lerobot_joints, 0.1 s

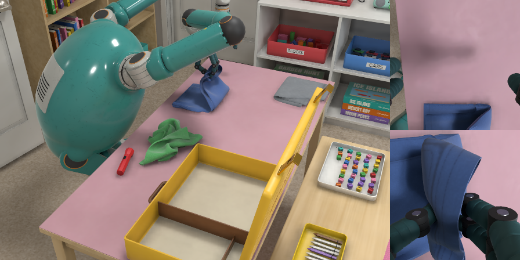R joints 146 61 -91 130 100 -94 147, 416 -137 109, 24 -28 -93, 59 -72 37, 1, tips 0 -22 143, 12 -4 145, -12 -4 144. L joints 139 47 -84 82 -71 93 15, 553 36 140, 0 0 -100, 64 -77 0, 109, tips 0 64 145, 12 -62 147, -12 -62 147. Torso joints 294. Base. Camera -351 -1572 978, 35 74 -58, 90 -44 -1
{"right_j1.pos": 146.2, "right_j2.pos": 61.3, "right_j3.pos": -91.0, "right_j4.pos": 130.4, "right_j5.pos": 100.2, "right_j6.pos": -94.5, "right_j7.pos": 147.2, "right_grip.pos": 1, "right_thumb_x.pos": 0.0, "right_thumb_y.pos": -22.0, "right_thumb_z.pos": 142.9, "right_index_x.pos": 11.5, "right_index_y.pos": -3.9, "right_index_z.pos": 144.7, "right_middle_x.pos": -11.5, "right_middle_y.pos": -4.0, "right_middle_z.pos": 144.4, "left_j1.pos": 138.8, "left_j2.pos": 46.9, "left_j3.pos": -84.1, "left_j4.pos": 82.0, "left_j5.pos": -70.7, "left_j6.pos": 92.5, "left_j7.pos": 15.0, "left_grip.pos": 87, "left_thumb_x.pos": 0.0, "left_thumb_y.pos": 64.0, "left_thumb_z.pos": 145.4, "left_index_x.pos": 11.5, "left_index_y.pos": -62.5, "left_index_z.pos": 147.0, "left_middle_x.pos": -11.5, "left_middle_y.pos": -62.4, "left_middle_z.pos": 147.1, "t1.pos": 294.5, "forward.pos": 0.0, "left.pos": 0.0, "turn_left.pos": 0.0}

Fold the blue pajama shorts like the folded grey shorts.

{"right_j1.pos": 147.3, "right_j2.pos": 55.6, "right_j3.pos": -93.0, "right_j4.pos": 131.5, "right_j5.pos": 99.1, "right_j6.pos": -94.6, "right_j7.pos": 153.5, "right_grip.pos": 0, "right_thumb_x.pos": 0.0, "right_thumb_y.pos": 6.5, "right_thumb_z.pos": 129.1, "right_index_x.pos": 11.5, "right_index_y.pos": -25.5, "right_index_z.pos": 130.6, "right_middle_x.pos": -11.5, "right_middle_y.pos": -25.4, "right_middle_z.pos": 130.1, "left_j1.pos": 138.7, "left_j2.pos": 46.9, "left_j3.pos": -84.1, "left_j4.pos": 82.0, "left_j5.pos": -70.7, "left_j6.pos": 92.5, "left_j7.pos": 15.0, "left_grip.pos": 87, "left_thumb_x.pos": 0.0, "left_thumb_y.pos": 64.4, "left_thumb_z.pos": 145.1, "left_index_x.pos": 11.5, "left_index_y.pos": -62.8, "left_index_z.pos": 146.9, "left_middle_x.pos": -11.5, "left_middle_y.pos": -62.8, "left_middle_z.pos": 147.0, "t1.pos": 294.6, "forward.pos": 0.1, "left.pos": 0.0, "turn_left.pos": 0.0}
